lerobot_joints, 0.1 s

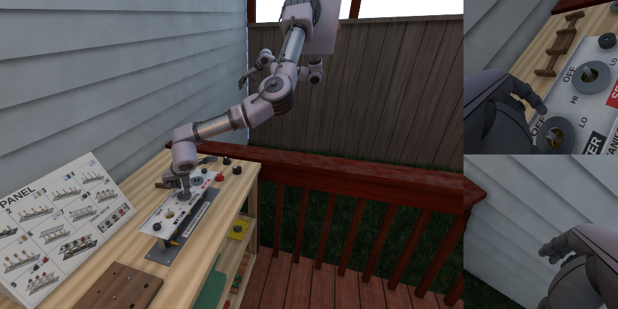R joints -13 21 129 14 -78 13, 399 -330 286, 0 0 -100, 100 0 0, 96, tips 15 -12 123, 26 105 124, 5 106 125, -16 106 122, -40 102 103. L joints -6 54 66 95 -51 -68, 362 601 141, 0 0 -100, -87 50 0, 39, tips 15 -9 124, 24 -83 126, 5 -44 74, -11 -40 65, -27 -38 59. Torso joints 692. Base. Camera -87 1185 686, 33 -80 -49, -93 -36 -4
{"right_j1.pos": -13.2, "right_j2.pos": 21.0, "right_j3.pos": 129.3, "right_j4.pos": 13.8, "right_j5.pos": -77.8, "right_j6.pos": 13.3, "right_grip.pos": 100, "right_thumb_x.pos": 15.0, "right_thumb_y.pos": -12.1, "right_thumb_z.pos": 123.1, "right_index_x.pos": 25.9, "right_index_y.pos": 105.4, "right_index_z.pos": 124.4, "right_middle_x.pos": 5.0, "right_middle_y.pos": 106.3, "right_middle_z.pos": 125.3, "right_ring_x.pos": -16.1, "right_ring_y.pos": 106.2, "right_ring_z.pos": 121.7, "right_little_x.pos": -39.7, "right_little_y.pos": 102.0, "right_little_z.pos": 103.2, "left_j1.pos": -6.1, "left_j2.pos": 53.7, "left_j3.pos": 66.4, "left_j4.pos": 94.5, "left_j5.pos": -50.9, "left_j6.pos": -68.4, "left_grip.pos": 40, "left_thumb_x.pos": 15.0, "left_thumb_y.pos": -9.4, "left_thumb_z.pos": 124.5, "left_index_x.pos": 23.7, "left_index_y.pos": -82.6, "left_index_z.pos": 125.8, "left_middle_x.pos": 5.0, "left_middle_y.pos": -43.6, "left_middle_z.pos": 73.7, "left_ring_x.pos": -11.4, "left_ring_y.pos": -40.4, "left_ring_z.pos": 65.1, "left_little_x.pos": -27.1, "left_little_y.pos": -37.6, "left_little_z.pos": 58.9, "t1.pos": 692.2, "forward.pos": 0.0, "left.pos": 0.0, "turn_left.pos": 0.0}

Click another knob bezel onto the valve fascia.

{"right_j1.pos": -13.2, "right_j2.pos": 21.0, "right_j3.pos": 129.3, "right_j4.pos": 13.8, "right_j5.pos": -77.8, "right_j6.pos": 13.3, "right_grip.pos": 100, "right_thumb_x.pos": 15.0, "right_thumb_y.pos": -12.0, "right_thumb_z.pos": 123.1, "right_index_x.pos": 25.9, "right_index_y.pos": 105.4, "right_index_z.pos": 124.4, "right_middle_x.pos": 5.0, "right_middle_y.pos": 106.3, "right_middle_z.pos": 125.3, "right_ring_x.pos": -16.1, "right_ring_y.pos": 106.2, "right_ring_z.pos": 121.8, "right_little_x.pos": -39.7, "right_little_y.pos": 102.0, "right_little_z.pos": 103.2, "left_j1.pos": -6.3, "left_j2.pos": 53.9, "left_j3.pos": 66.6, "left_j4.pos": 94.6, "left_j5.pos": -50.8, "left_j6.pos": -68.3, "left_grip.pos": 30, "left_thumb_x.pos": 15.0, "left_thumb_y.pos": -16.4, "left_thumb_z.pos": 124.5, "left_index_x.pos": 22.7, "left_index_y.pos": -74.6, "left_index_z.pos": 125.8, "left_middle_x.pos": 5.0, "left_middle_y.pos": -43.6, "left_middle_z.pos": 73.8, "left_ring_x.pos": -11.5, "left_ring_y.pos": -40.0, "left_ring_z.pos": 65.9, "left_little_x.pos": -27.3, "left_little_y.pos": -37.6, "left_little_z.pos": 58.5, "t1.pos": 692.2, "forward.pos": 0.0, "left.pos": 0.2, "turn_left.pos": 0.0}
